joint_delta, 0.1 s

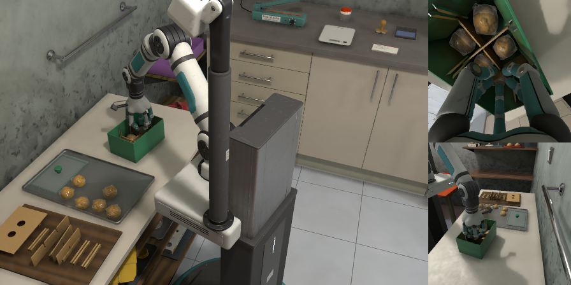R joints 19 39 96 0 45 67, 595 -187 93, -1 0 -100, 6 -100 0, 26, tips 0 -21 147, 21 -6 147, 12 17 147, -12 17 147, -20 -7 146. Torso joints 648. Base. Camera -548 920 1223, 45 -65 -62, -82 -57 0

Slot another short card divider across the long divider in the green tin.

R496498503500499505499t500500500i500500500m500500500r500500500l500500500 B500500500
